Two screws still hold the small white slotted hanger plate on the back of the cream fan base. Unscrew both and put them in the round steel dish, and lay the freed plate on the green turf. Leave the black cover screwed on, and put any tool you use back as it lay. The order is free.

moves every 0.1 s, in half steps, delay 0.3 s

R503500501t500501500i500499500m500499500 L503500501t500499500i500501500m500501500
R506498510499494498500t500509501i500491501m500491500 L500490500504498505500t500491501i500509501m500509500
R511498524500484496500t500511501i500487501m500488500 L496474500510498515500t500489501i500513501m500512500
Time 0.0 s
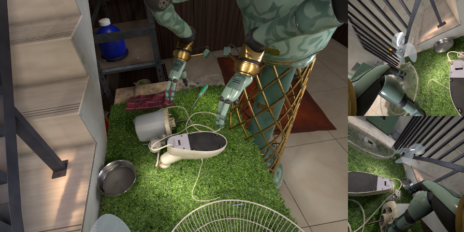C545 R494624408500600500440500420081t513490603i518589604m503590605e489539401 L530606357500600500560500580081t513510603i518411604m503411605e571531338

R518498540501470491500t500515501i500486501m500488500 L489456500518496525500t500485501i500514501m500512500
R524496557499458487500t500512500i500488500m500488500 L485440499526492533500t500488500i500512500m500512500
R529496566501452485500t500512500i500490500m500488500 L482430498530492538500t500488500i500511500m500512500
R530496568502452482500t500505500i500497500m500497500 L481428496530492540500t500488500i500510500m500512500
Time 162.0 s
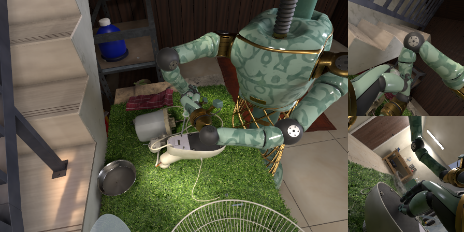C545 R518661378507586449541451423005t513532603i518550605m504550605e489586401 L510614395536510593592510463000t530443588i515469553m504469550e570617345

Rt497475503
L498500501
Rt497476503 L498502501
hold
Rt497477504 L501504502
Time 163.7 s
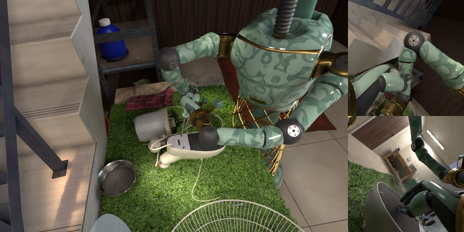C545 R518661378507586450541452423005t513532603i518550605m504550605e489586401 L510614395536510593592510463000t530443588i515469553m504469550e569617345

L500506500
L500506500
L498506501
hold
R496514501t498476503 L498506501
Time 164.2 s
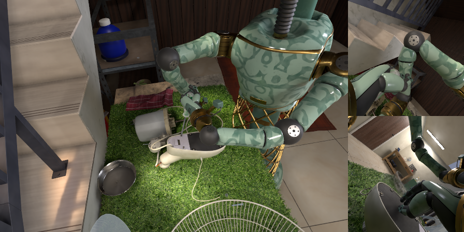C545 R519661378507586449542452423007t513531603i518550605m504550605e489586401 L510614395536510593592511463000t530443588i515469553m504469550e569617345

Rt498477503
hold
Rt499478503
L498502501
Rt499479504 L498500501
Rt499479504 L498498501
Rt499479504 L501496502
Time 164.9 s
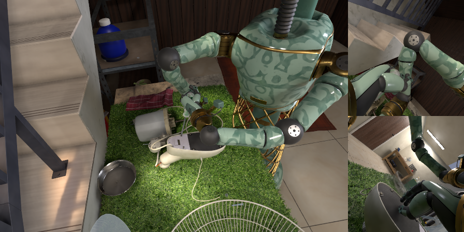C545 R519661378506586449542452423007t513531603i518550605m504550605e489586401 L510614395536511593592511463000t530443588i515469553m504469550e569617345

hold
L503500501
hold
hold
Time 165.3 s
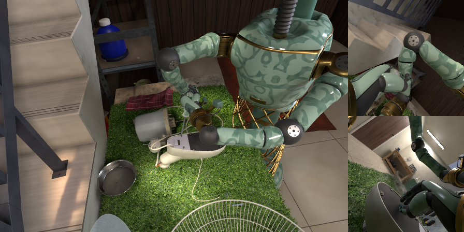C545 R518661379507586449541452423005t514533603i518550605m504550605e489586401 L510614395536510593592510463000t530443588i515469553m504469550e570617345

Rt498478503
Rt498477503
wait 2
L502502499
hold
Rt497477503 L502502499
L500504500
L500504500
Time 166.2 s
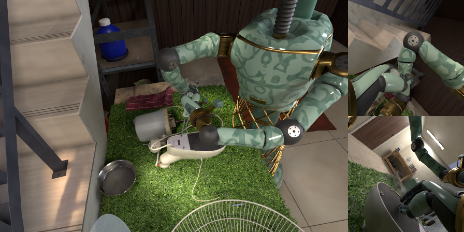C545 R518661378507586449541452423005t513532603i518550605m504550605e489586401 L510614395536510593592510463000t530443588i515469553m504469550e570617345

L501504502
hold
L500504500
Rt498478504
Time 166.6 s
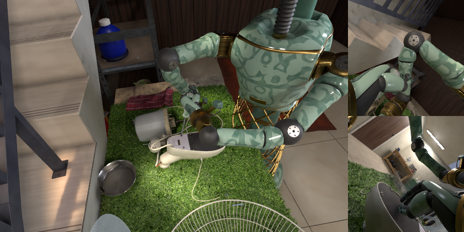C545 R518661378507586449541452423005t513532603i518550605m504550605e489586401 L510615395536510593592510463000t530443588i515469553m504469550e570617345

hold
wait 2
L500502500e498484488
Rt498477503 Le498466479
Rt498476503 Le495460481
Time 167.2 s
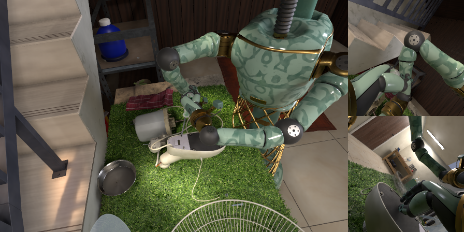C545 R518661379507586449541452423005t513532604i518550605m504550605e489586401 L510615395536510593592510463000t530443588i515469553m504469550e569617345

Le495464487
Rt498475502 Le492460490
Le492460495
Rt498474502 Le487462501
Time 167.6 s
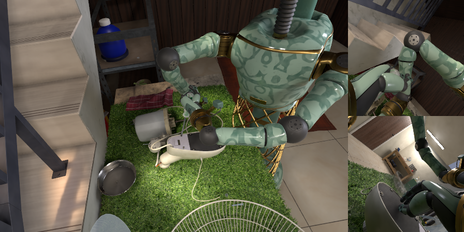C545 R518661379507586449541452423005t513533604i518550605m504550605e489586401 L510615395536510593592510463000t530443588i515469553m504469550e569609341

Le487460505
Rt498474503 Le488460509
Le483466513
Rt498475503 Le483466522
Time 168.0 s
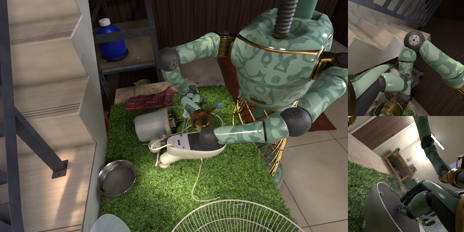C545 R518661378507586450542452423006t513531603i518550605m504550605e489586401 L510615395536510593592510463000t530443588i515469553m504469550e567600341

Rt498476503 Le483470524
Re500510500 L501504502e478462532
L499508503e475464535
Rt498477504 L490512502499494498500e495498508
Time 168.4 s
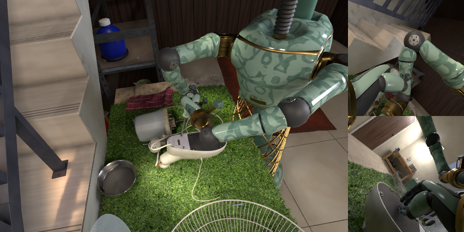C545 R518661378507586449541452423006t513531603i518550605m504550605e489586401 L510615395536510593592511463000t530443588i515469553m504469550e565595343

R497512499t499478504 L487510505507474497500
L481508507512452498500
Rt499479503 L478508504515444499500
Re501510497 L477508502515444499500e537526458
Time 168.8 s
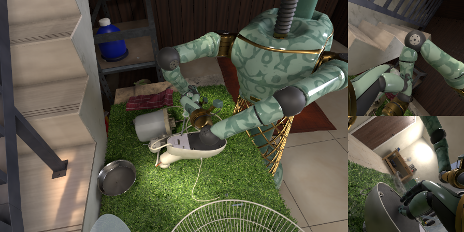C545 R519660379506586449542452423007t512530604i518550605m504550605e489586401 L509615396528509596595512471000t530443588i516469553m505469550e564589344

L475508503514444497500
L474508499516446496500
Rt500478503 L479506495516448498500
L482508498515450499500
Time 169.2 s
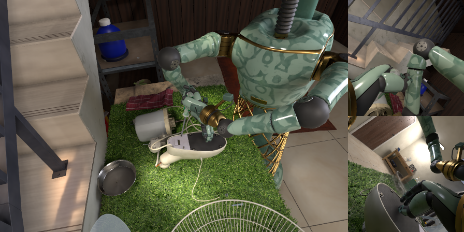C545 R519660379506586449542452423007t512531604i518550605m504550605e489586401 L503614397486501599598514514000t530443588i516469553m505469550e572593335

L480508497515450499500
L478508493515450499500
Rt501478502 L472506489517436500500
Rt501477502 L467506476524410501500
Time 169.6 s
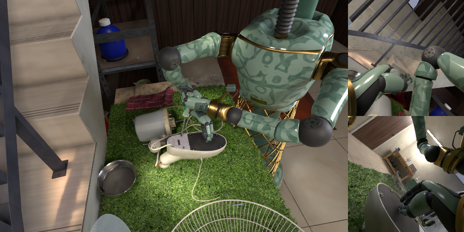C545 R519660378506586449542452423007t512531604i518550605m504550605e489586401 L498612396449493586585511551000t530443588i516469553m505469550e574604334

L474508471524404501500e456578598
L483510477520418501500e468566596
L488508481515446501500
L496504489510476503500
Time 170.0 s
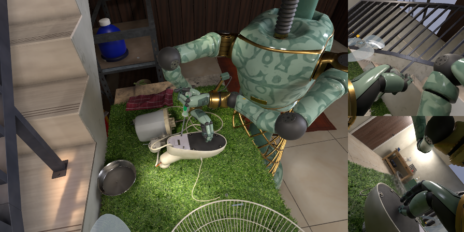C545 R519660379506586449542452423007t512530603i518550605m504550605e489586401 L492611391410485542542503591000t530443588i516469553m505469550e565613348

L499504496503502503500
L501504504499524503500
L507506512494544502500e521476443
L513508518490562502500
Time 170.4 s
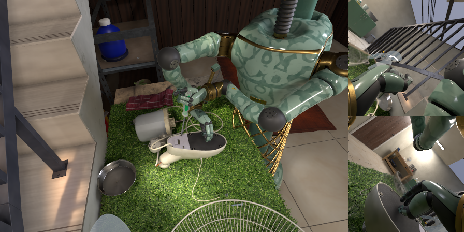C545 R519661378507586449542452423007t513531603i518550605m504550605e489586401 L491611388404484521521498598000t530443588i516469553m505469550e563617356

Rt500478503 L518508519488572502500
L520508518487576501500
Rt500479503 L521506511489572500500
L518506508491562499500
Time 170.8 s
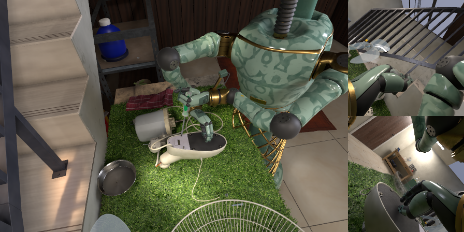C545 R519661378507586449542452423007t513531603i518550605m504550605e489586401 L494611393421487560560506580000t530443588i516469553m505469551e569609342

L518504508491556499500e535508474
L517506506491550499500e530528484
Rt500480504 L513508501491540499500
L511508502491532499500
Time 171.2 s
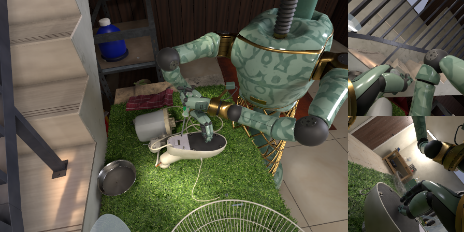C545 R518661378507586450541452423006t513531603i518550605m504550605e489586401 L499612396458493591590510542000t530443588i515469553m504469550e576604333

L514508503494534500500
R496514501 L516506502494542500500
L516506498491556499500
Rt500479503 L520508497489566498500
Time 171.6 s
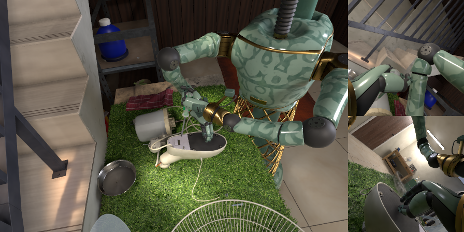C545 R519661378506586450542452423006t513531604i518550605m504550605e489586401 L503613396484500599598512516000t530443588i515469553m505469551e575598332

Rt499478503 L524508495489562498500
L519506495493546498500
Rt499477503 L510506498497524499500
Rt499476503
